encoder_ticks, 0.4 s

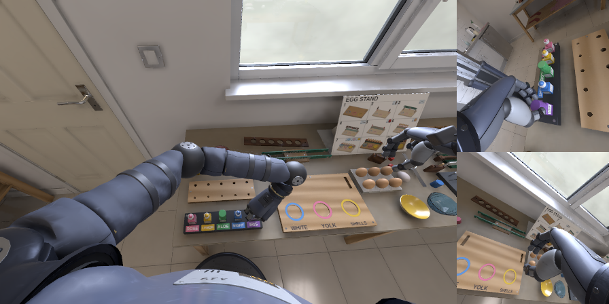R joints 81 93 -74 128 73 -65 39, 439 -381 1142, 0 0 -100, 100 0 0, 29, tips 15 25 124, 23 69 125, 6 69 125, -10 40 66, -22 39 59. L joints 61 -8 -98 72 87 -107 -140, 339 -56 877, 0 0 -100, 70 -72 1, 20, tips 26 -29 124, 23 -66 125, 5 -63 125, -10 -43 56, -22 -42 51. Torso joints 801. Base. Head 9 53. Camera 124 11 1505, 60 9 -79, 15 -99 0
2974,3112,1202,3504,2875,1306,2489,29,15,25,124,23,69,125,6,69,125,-10,40,66,-22,39,59,2746,1955,934,2862,3034,827,452,20,26,-29,124,23,-66,125,5,-63,125,-10,-43,56,-22,-42,51,801,0,0,2048,2149,2647

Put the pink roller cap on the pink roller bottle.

2975,3111,1203,3503,2877,1304,2488,29,15,25,124,23,69,125,6,69,125,-10,40,66,-21,39,59,2777,2001,1009,2841,3131,860,628,40,17,-19,124,23,-74,125,6,-75,125,-10,-41,61,-21,-40,57,800,0,0,2048,2149,2647
